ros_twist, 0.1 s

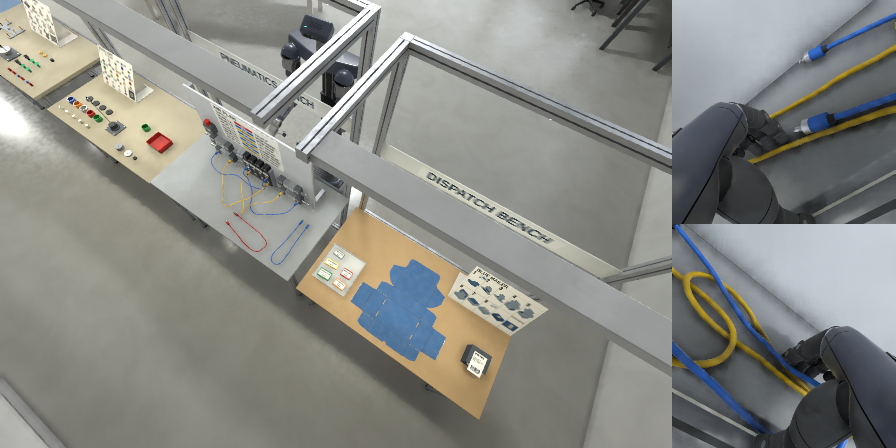R 517 -165 843, 25 0 -97, 97 -1 25, 73, tips 15 6 125, 21 96 127, 4 92 125, -12 93 122, -28 94 107. L 523 146 846, 17 0 -98, -98 1 -17, 74, tips 15 -2 125, 21 -91 126, 4 -92 125, -12 -92 122, -28 -93 108. Base. Camera 1400 986 2604, -36 -20 -91, -56 83 4

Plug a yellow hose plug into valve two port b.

right_twist: {linear: {x: 0.000, y: 0.000, z: 0.000}, angular: {x: 0.00, y: 0.00, z: 0.00}}
right_gripper: {position: 0.056}
right_thumb: {thumb_x: 0.000, thumb_y: 0.000, thumb_z: 0.000}
right_index: {index_x: 0.000, index_y: 0.000, index_z: 0.000}
right_middle: {middle_x: 0.000, middle_y: 0.000, middle_z: 0.000}
right_ring: {ring_x: 0.000, ring_y: 0.000, ring_z: 0.000}
right_little: {little_x: 0.000, little_y: 0.000, little_z: 0.000}
left_twist: {linear: {x: 0.000, y: 0.000, z: 0.000}, angular: {x: 0.00, y: 0.00, z: 0.00}}
left_gripper: {position: 0.074}
left_thumb: {thumb_x: 0.000, thumb_y: 0.000, thumb_z: 0.000}
left_index: {index_x: 0.000, index_y: 0.000, index_z: 0.000}
left_middle: {middle_x: 0.000, middle_y: 0.000, middle_z: 0.000}
left_ring: {ring_x: 0.000, ring_y: 0.000, ring_z: 0.000}
left_little: {little_x: 0.000, little_y: 0.000, little_z: 0.000}
cmd_vel: {linear: {x: 0.000, y: 0.000}, angular: {z: 0.00}}
